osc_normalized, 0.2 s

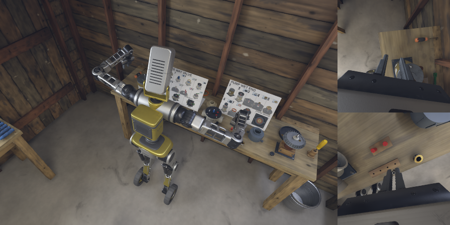R 389 -492 80, 0 0 -100, -20 -98 0, 10. L 380 531 313, 12 36 -93, 95 -32 0, 32. Base. Camera -701 -493 1352, 58 32 -75, 50 -86 2

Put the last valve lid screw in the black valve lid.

[0.059, 0.129, 0.244, -0.002, -0.004, 0.623, 1.00, 0.000, 0.000, 0.000, 0.000, 0.000, 0.000, 0.42, 0.000, 0.000, 0.000]
